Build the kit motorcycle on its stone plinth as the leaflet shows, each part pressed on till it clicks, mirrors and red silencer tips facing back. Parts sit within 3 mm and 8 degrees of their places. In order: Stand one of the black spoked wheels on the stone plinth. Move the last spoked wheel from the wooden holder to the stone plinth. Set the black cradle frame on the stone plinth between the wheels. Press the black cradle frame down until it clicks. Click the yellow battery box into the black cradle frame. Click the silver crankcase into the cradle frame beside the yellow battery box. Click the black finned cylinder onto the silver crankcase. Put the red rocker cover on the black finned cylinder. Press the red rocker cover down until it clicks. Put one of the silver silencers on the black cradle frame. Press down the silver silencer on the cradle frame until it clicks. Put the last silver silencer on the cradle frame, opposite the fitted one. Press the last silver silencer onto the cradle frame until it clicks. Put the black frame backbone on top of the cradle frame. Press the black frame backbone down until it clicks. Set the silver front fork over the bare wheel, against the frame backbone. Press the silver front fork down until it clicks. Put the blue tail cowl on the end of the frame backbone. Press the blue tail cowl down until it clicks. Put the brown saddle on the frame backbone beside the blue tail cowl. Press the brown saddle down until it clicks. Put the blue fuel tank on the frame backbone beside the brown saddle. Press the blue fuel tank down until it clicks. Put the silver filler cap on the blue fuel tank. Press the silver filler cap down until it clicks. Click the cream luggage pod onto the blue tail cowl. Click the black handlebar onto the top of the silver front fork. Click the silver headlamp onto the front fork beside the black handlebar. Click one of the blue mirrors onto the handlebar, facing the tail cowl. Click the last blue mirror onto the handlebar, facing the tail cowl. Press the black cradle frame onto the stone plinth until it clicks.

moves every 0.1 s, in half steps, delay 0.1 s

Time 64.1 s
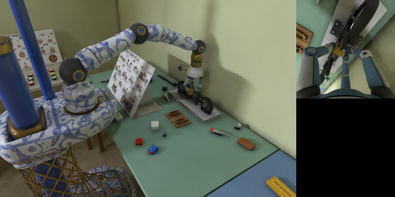C532 R558644502496600500587503550017t500465646i507504645m493503645e484557483

R499504502
R500506500
R500506500
R500504500
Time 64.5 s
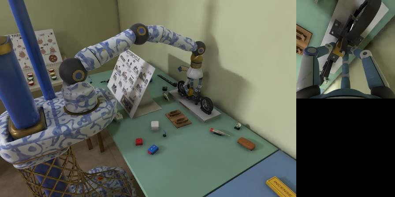C532 R558645502497600500587503550017t500465646i507504645m493503645e484558483

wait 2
R500504500t500526489i487485488m512486489
Rt500531486i482482483m517483484
R500506500
Rt500528488
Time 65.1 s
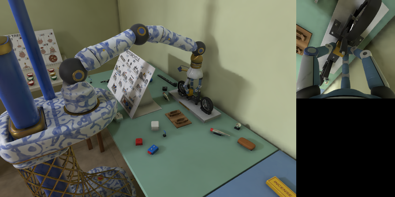C532 R558645502496600500587503550016t500466646i506504645m494504645e485558483

R500510500
R500512500
R500518500
R500522500
R500526500t500526490i476485479m524486479
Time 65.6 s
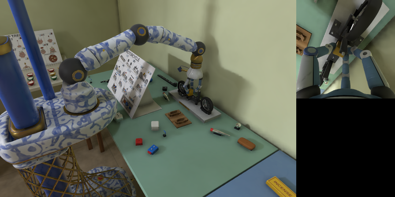C532 R558645502497600500587503550016t500466645i506504644m494504644e485558483

R500528500
R500528500
R502528501t500525491m523485480
hold
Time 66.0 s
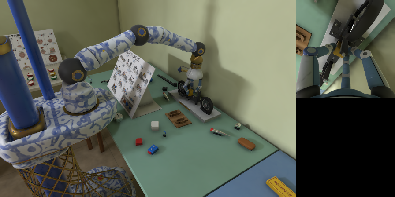C532 R557646502496600500587503550015t500466645i505504644m495504644e485559483

Ri477485480
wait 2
R502516501t500520494i482488486m518488486
R500506500t500517496i485490490m514490490
R500500500t500514497i488492492m511492492
